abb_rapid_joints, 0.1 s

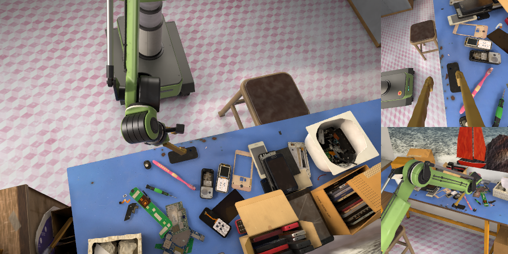R joints 14 53 127 29 100 -105, 871 -87 83, -5 51 -86, 100 5 -3, 60. Torso joints 211. Camera 1168 -255 983, -34 23 -91, 27 95 13
MoveAbsJ [14.5,52.7,126.8,29.2,99.6,-104.6], vmax, fine, tool0;
g_MoveTo 60.0;
Set_torso [211.2];

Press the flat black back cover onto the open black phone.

MoveAbsJ [16.5,55.6,128.2,37.4,100.5,-104.1], vmax, fine, tool0;
